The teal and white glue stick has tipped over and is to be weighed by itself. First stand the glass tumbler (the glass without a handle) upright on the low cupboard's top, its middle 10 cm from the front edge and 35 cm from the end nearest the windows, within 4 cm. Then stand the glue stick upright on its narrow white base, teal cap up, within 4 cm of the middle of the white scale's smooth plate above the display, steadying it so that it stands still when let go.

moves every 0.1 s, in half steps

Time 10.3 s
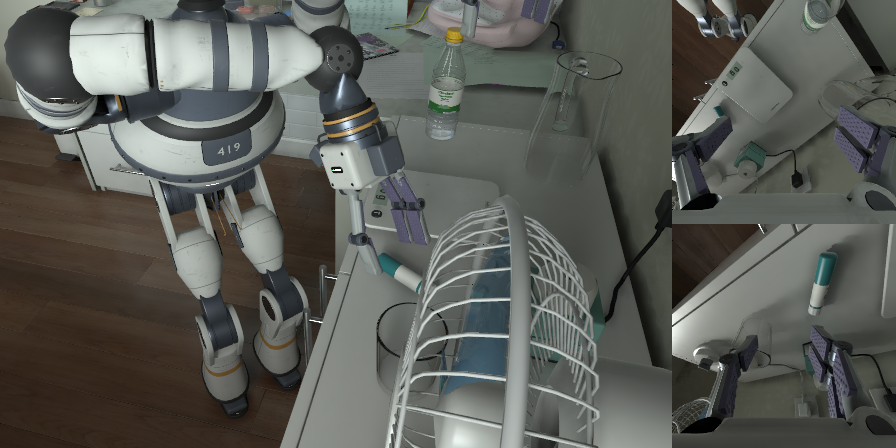C541 R515608366531590471568500573065e430550368 L556566435500600500585500553120e492531434

R510522606526500527492e563512538
R511538585520498523500e554524529
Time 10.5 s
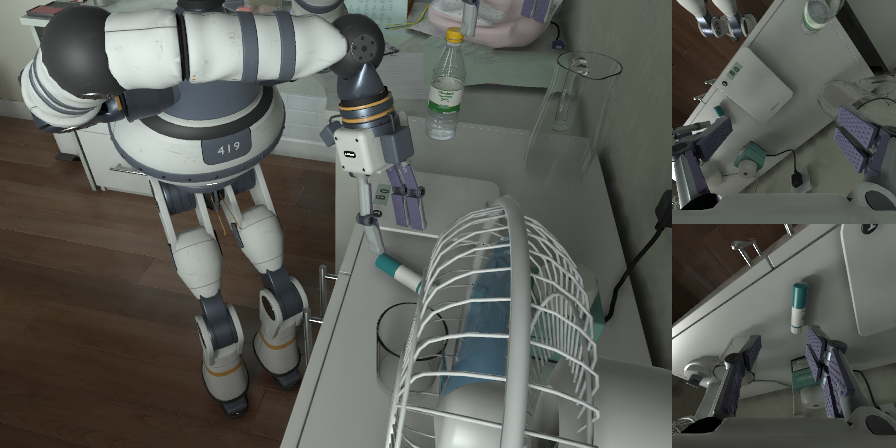C541 R516610376522595478568500573058e436551372 L556566435500600500585500553120e492530434

R513552557516498516500
R511550526
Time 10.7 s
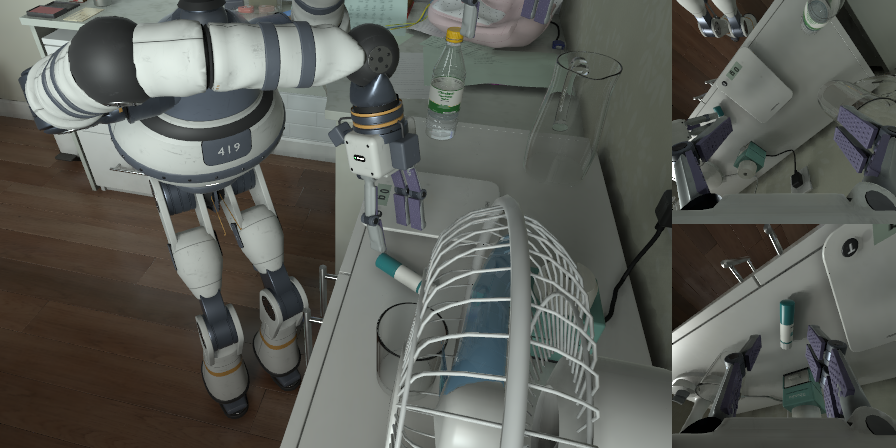C541 R517616381518597483568500573058e441554374 L556566435500600500585500553120e492531434

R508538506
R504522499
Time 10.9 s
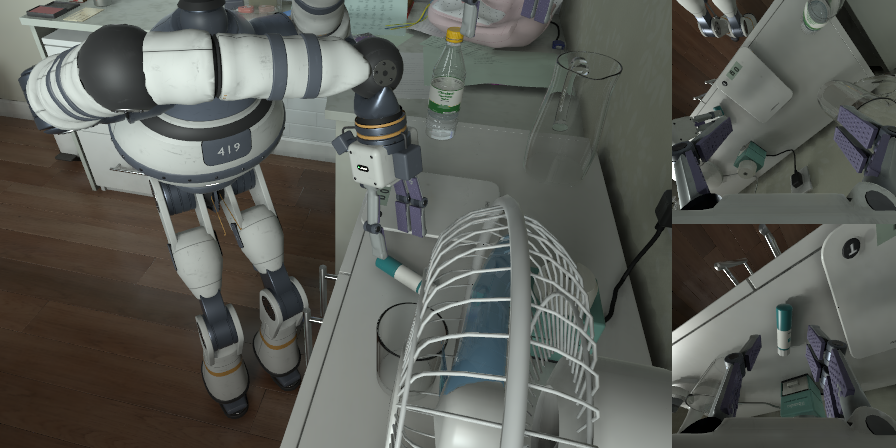C541 R518619381518597483568500573058e442556374 L556566435500600500585500553120e492530434

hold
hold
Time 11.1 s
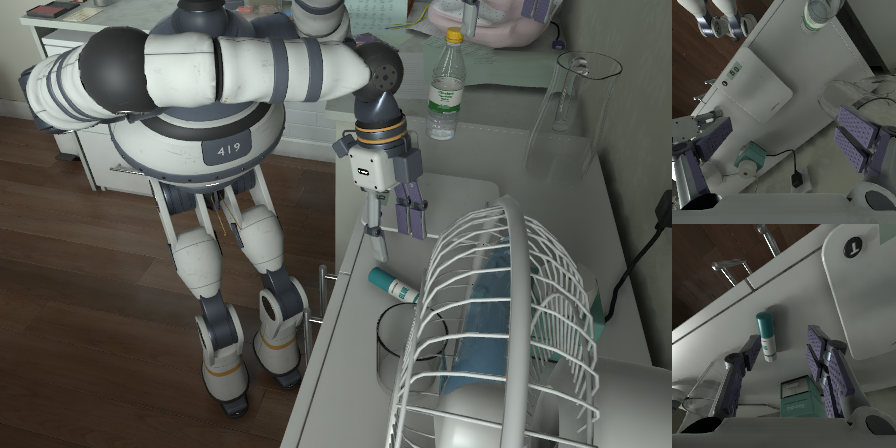C541 R518620381518597483568500573058e443557374 L556566435500600500585500553120e492530434

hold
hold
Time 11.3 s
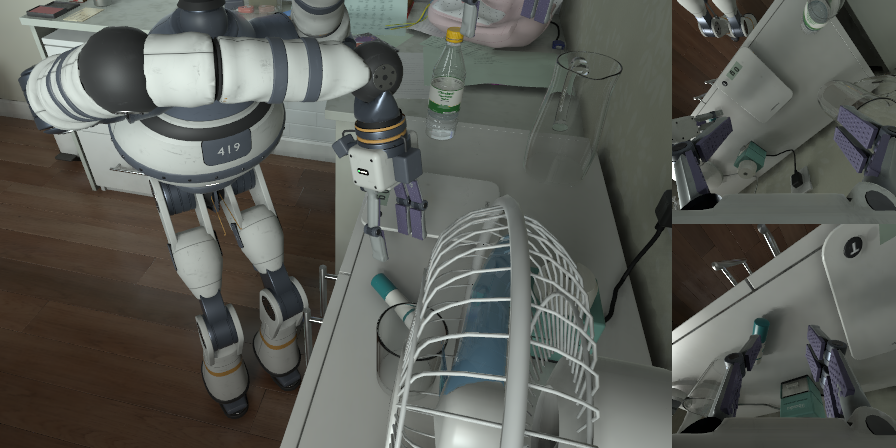C541 R518620381518597483568500573058e443557374 L556566435500600500585500553120e492530434

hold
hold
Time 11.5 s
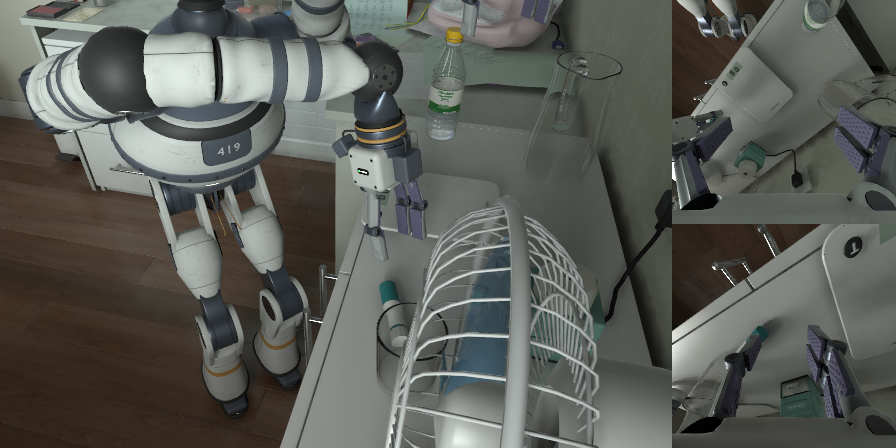C541 R518620381518597483568500573058e442557374 L556566435500600500585500553120e492530434

hold
R499500496500506500496
R499500490500514500497
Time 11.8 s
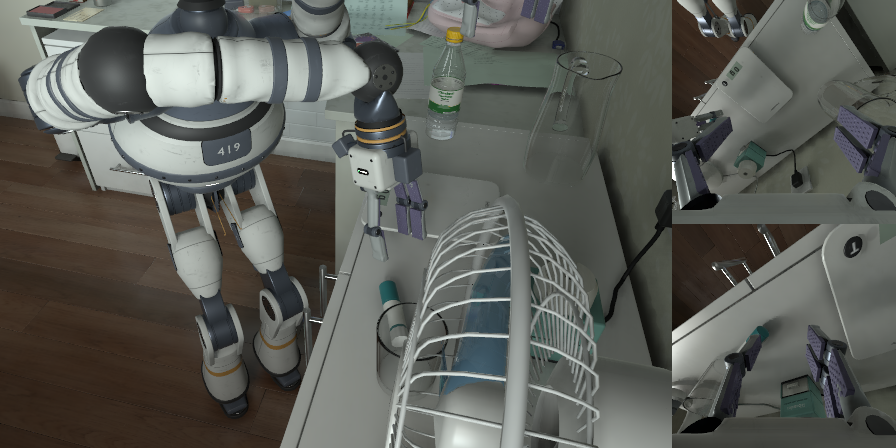C541 R518620381518597483569500573058e442557374 L556566435500600500585500553120e492530434

R499500484500522500500
R498500482500526500500
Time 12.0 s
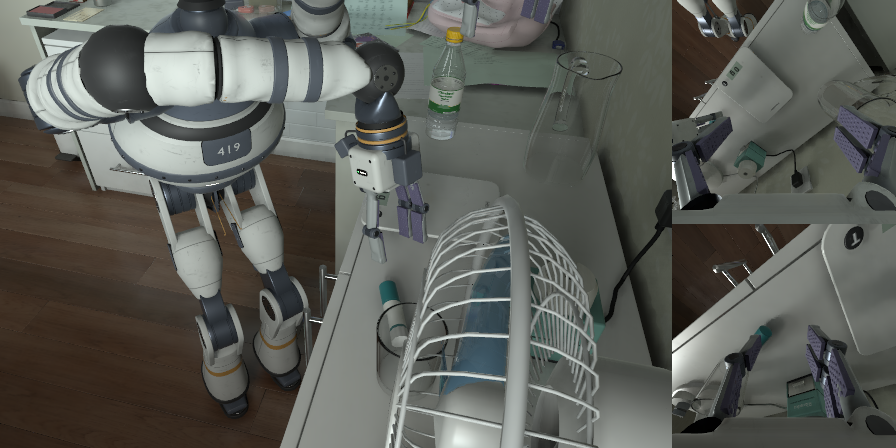C541 R518620380517597482572500569058e443556374 L556566435500600500585500553120e492530434

R497500480500530500500
R497500478500532500500
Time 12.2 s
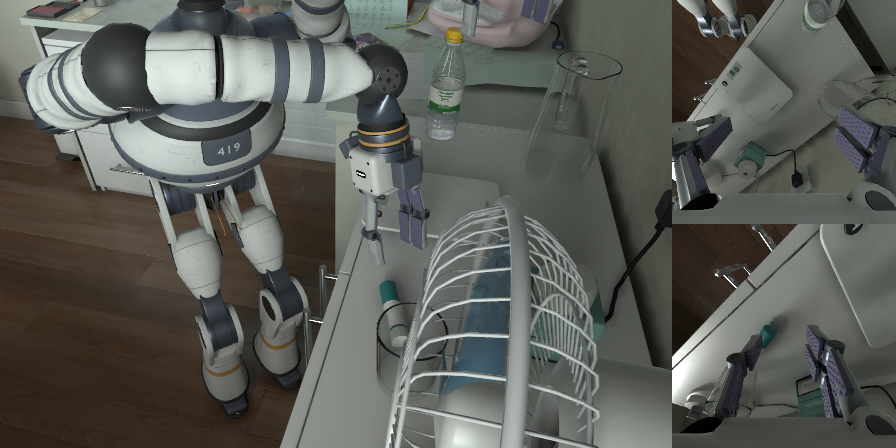C541 R518620377515597481580500560055e443556375 L556566435500600500585500553120e492530434

R496500476500534500500e508504504
R497500478500532500500e507508502
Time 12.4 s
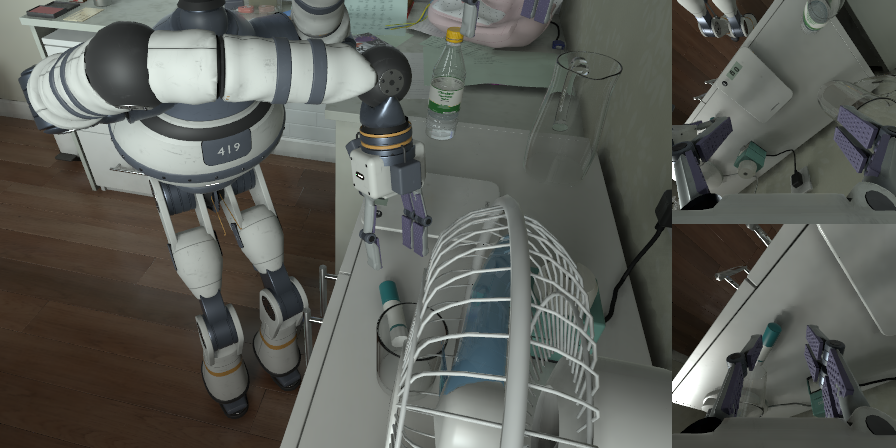C541 R517620375512597479587500550055e444556376 L556566435500600500585500553120e492530434

R497500478500532500500
R497502478498532501503
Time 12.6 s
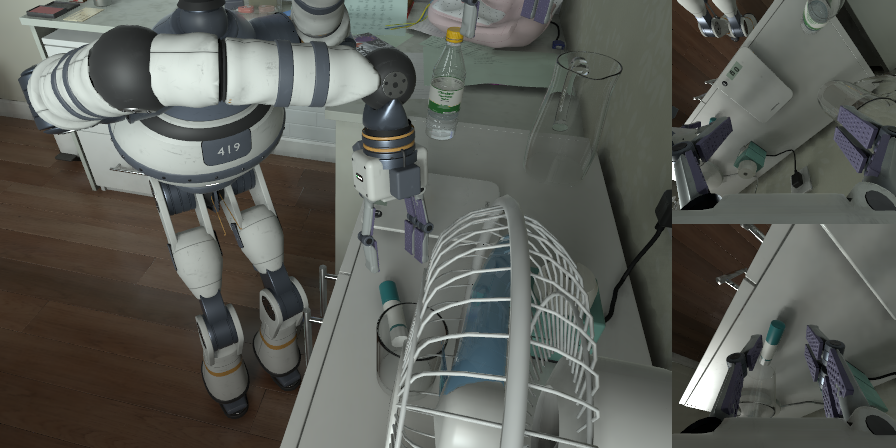C541 R517620373510597478592500540055e445557376 L556566435500600500585500553120e492531434

R498498475498532501500
R497502478500532500500
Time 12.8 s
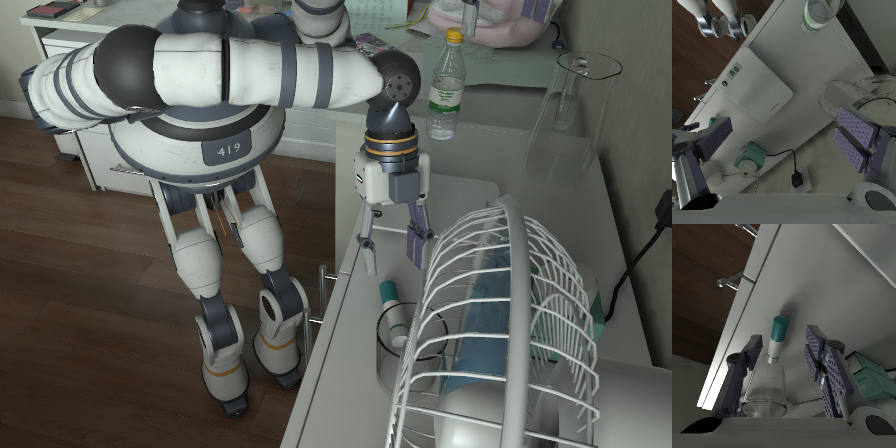C541 R517620370507597477596500529055e446557377 L556566435500600500585500553120e492531434

R498512475500530500500
R498526475500526500500
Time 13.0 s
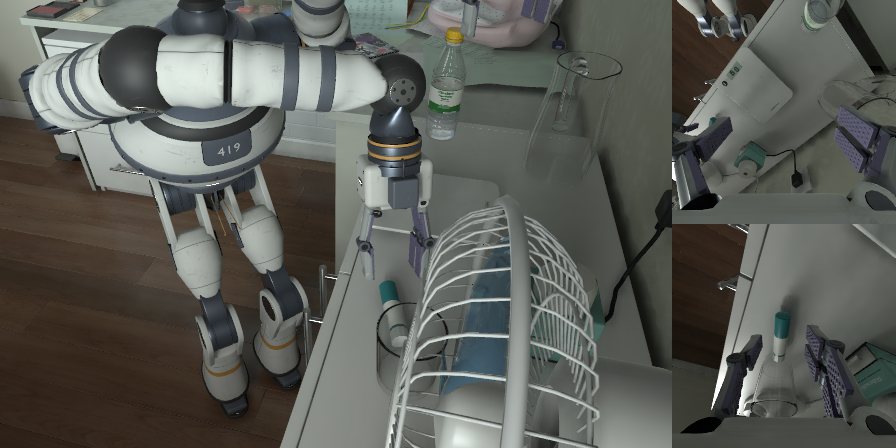C541 R516620369505597477598500521055e447558377 L556566435500600500585500553120e492531434

R499540479500516500496
R501548485
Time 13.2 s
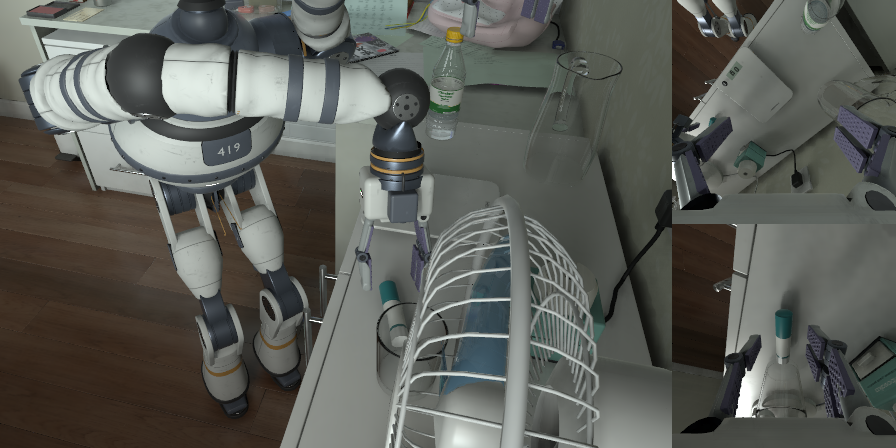C541 R516624366503597476599500512058e448560377 L556566435500600500585500553120e492531434

R501544489
R502534493
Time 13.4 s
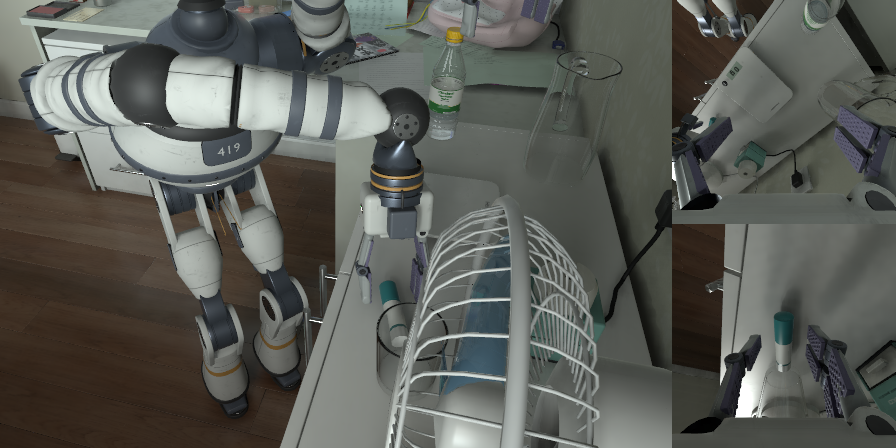C541 R516628365502597476599500512058e448562376 L556566435500600500585500553120e492531434

R501518496e499514492
hold
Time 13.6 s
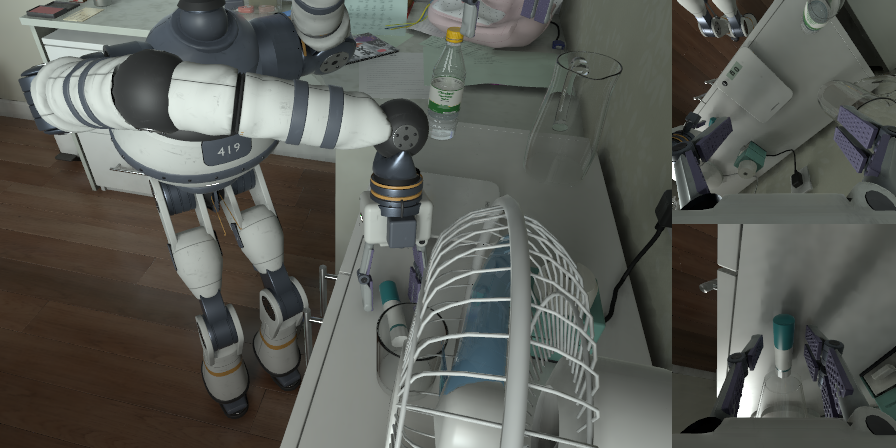C541 R516631364502597476599500512054e448564376 L556566435500600500585500553120e492530434

hold
R500502500500500500463
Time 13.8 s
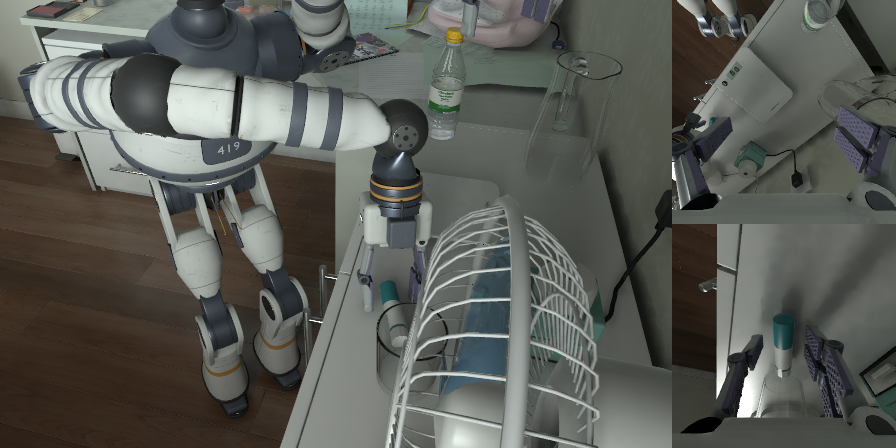C541 R516631364503597476599500512054e448564376 L556566435500600500585500553120e492530434

R500500500
hold
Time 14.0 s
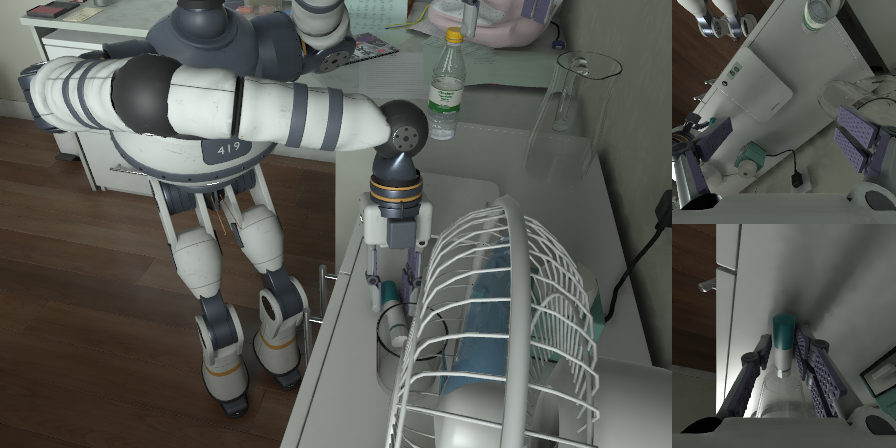C541 R517631364503597476599500512031e448564375 L556566435500600500585500553120e492530434

hold
R500498500
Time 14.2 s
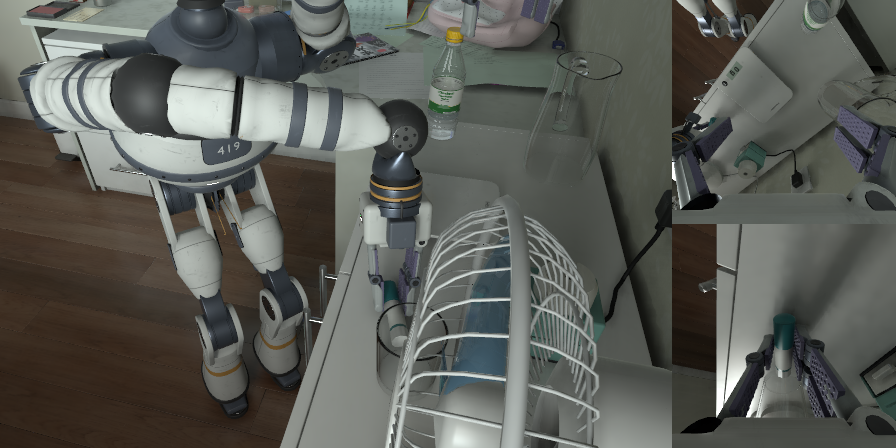C541 R516631364503597476599500512024e448564375 L556566435500600500585500553120e492530434

R501488502
R500474506
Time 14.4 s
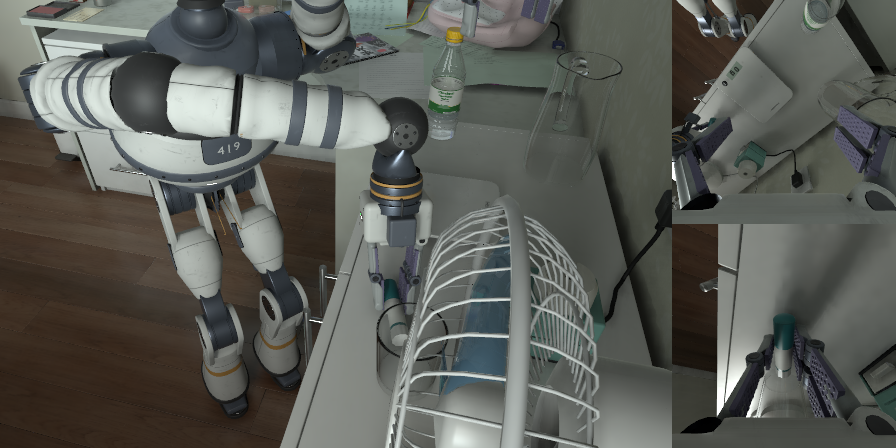C541 R517630364503597476599500512024e448564376 L556566435500600500585500553120e492530434

R499458511
R498446513
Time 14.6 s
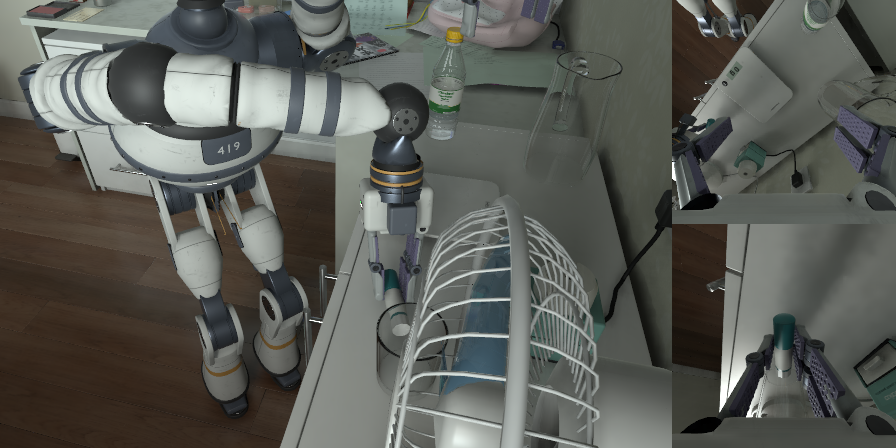C541 R516625365503597476599500512024e448562376 L556566435500600500585500553120e492530434

R499440515
R498444513
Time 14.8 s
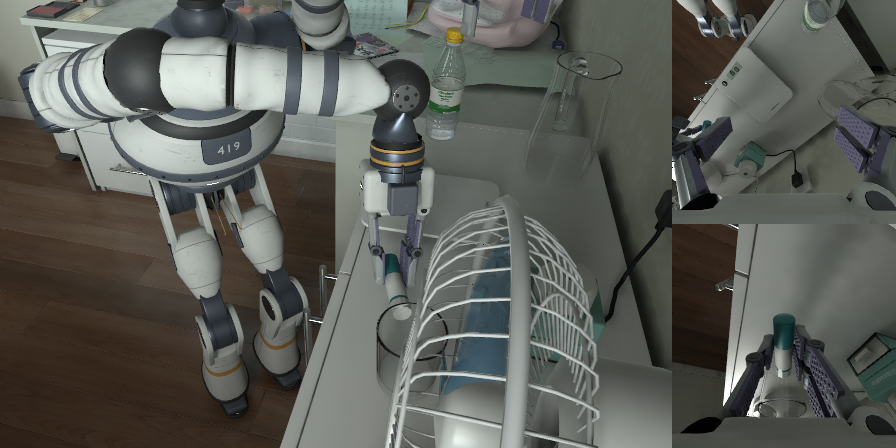C541 R516619367503597476599500512024e447558378 L556566435500600500585500553120e492530434

R497456511
R498468507
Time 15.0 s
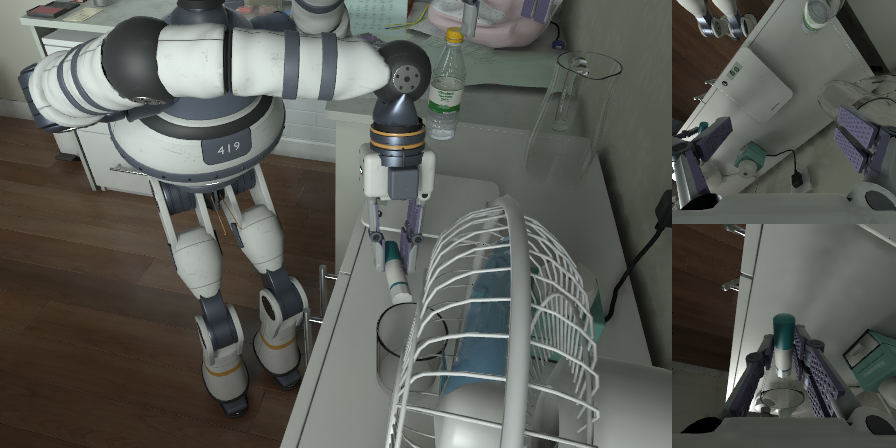C541 R516615368503597476599500512024e447556379 L556566435500600500585500553120e492530434

R499484504
hold
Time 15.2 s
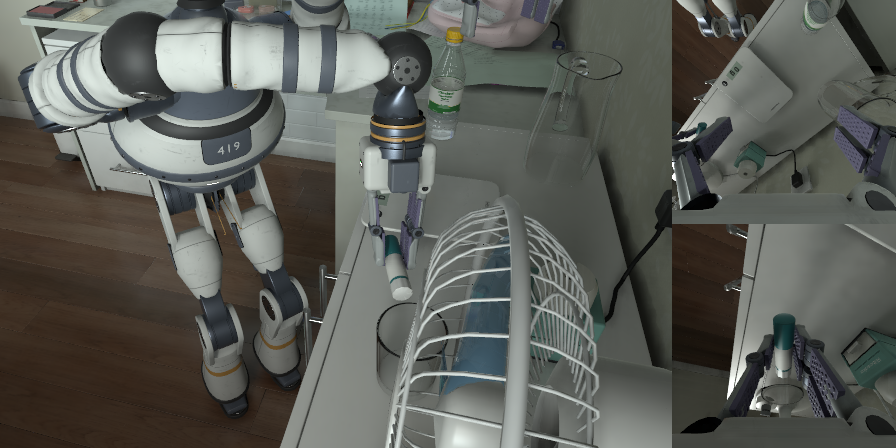C541 R516614368503597476599500512024e447555380 L556566435500600500585500553120e492530434

hold
hold
R502498506506502498500
